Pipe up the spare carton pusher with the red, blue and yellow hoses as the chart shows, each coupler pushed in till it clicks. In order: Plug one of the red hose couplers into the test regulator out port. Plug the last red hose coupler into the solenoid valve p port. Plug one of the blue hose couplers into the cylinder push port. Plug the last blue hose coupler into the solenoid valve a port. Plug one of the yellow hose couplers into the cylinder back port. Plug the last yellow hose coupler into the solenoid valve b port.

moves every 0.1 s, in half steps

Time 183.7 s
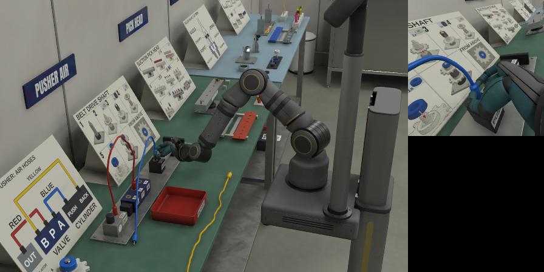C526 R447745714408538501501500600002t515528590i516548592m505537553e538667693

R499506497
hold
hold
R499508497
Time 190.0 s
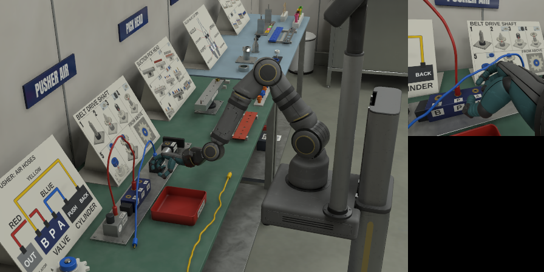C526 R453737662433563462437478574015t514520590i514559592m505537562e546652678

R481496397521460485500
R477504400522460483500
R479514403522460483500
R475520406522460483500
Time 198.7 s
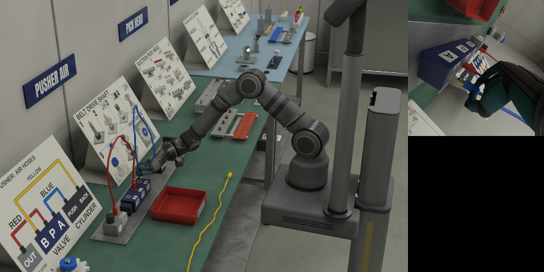C526 R436739674405529509490500400003t515528590i515548591m505538552e535665686

hold
hold
hold
hold
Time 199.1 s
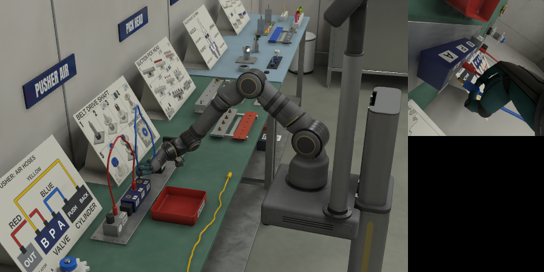C526 R436739674405529509490500400003t516528590i515548591m505538552e535665686

hold
hold
hold
R499502502
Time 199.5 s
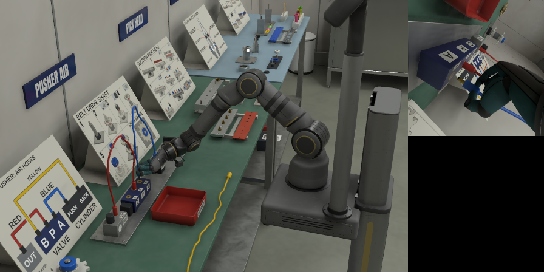C526 R436739674405529509490500400003t516528590i515548591m505538552e535665686

R500506504
R500510506
R500512506
R500510504
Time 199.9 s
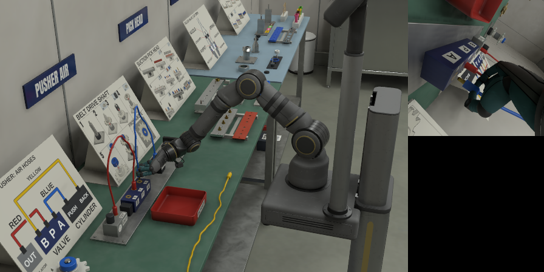C526 R436740674405529509490500400003t516528590i515548591m505538552e534666686

R499508502
R500506500
R500508500
R502508501
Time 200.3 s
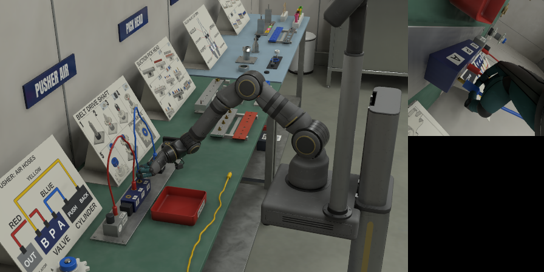C526 R436742674405529509490500400003t516528590i515548591m505538552e534667686

R501508503
hold
hold
Rt501512494i502488492
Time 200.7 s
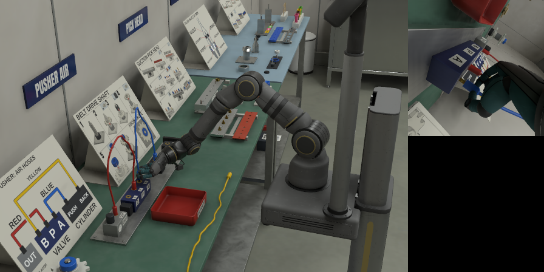C526 R436743674405529509490500400003t516528590i515548591m505538552e533668687

Rt501515493i503485491
Rt502517491i503483489
R501502503500500500500t502519489i502481486
Rt503521487i504480484
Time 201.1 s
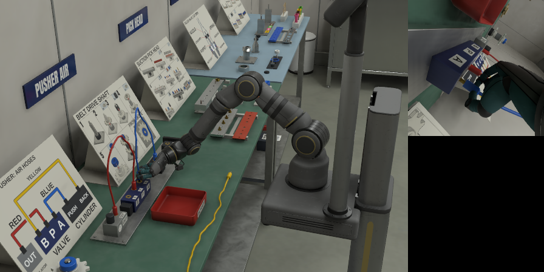C526 R436743674405529509490500400002t515528590i516548591m505538552e533668687

Ri505479484
hold
R500502500
R501506498
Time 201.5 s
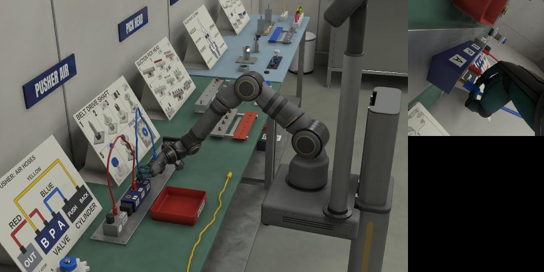C526 R436743674405529509490500400002t515528590i515548591m505538552e533668687

R503512499
R502516501
R502520501
R501522503
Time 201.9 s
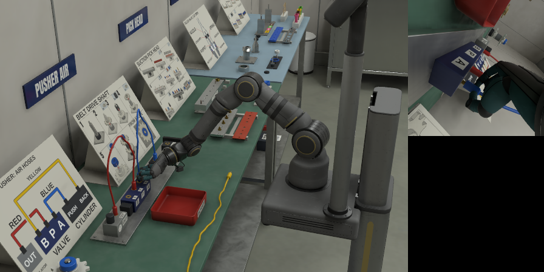C526 R436744674405529509490500400002t514528590i515548591m505538552e533669687

R500522504
R500524504
R500526506
R501526509
